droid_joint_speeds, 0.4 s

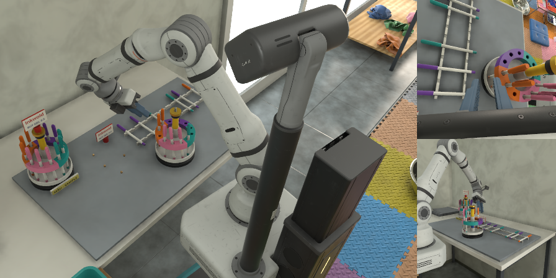R joints -25 31 100 -27 81 103, 501 93 152, -23 -60 -77, -86 -25 45, 22. Torso joints 402. Base. Camera -361 610 1033, 51 -49 -70, -64 -76 6

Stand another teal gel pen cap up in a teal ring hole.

[0.21, 0.07, -0.09, 0.13, -0.23, -0.87, 0.80, 0.000, 0.000, 0.000, 0.000]
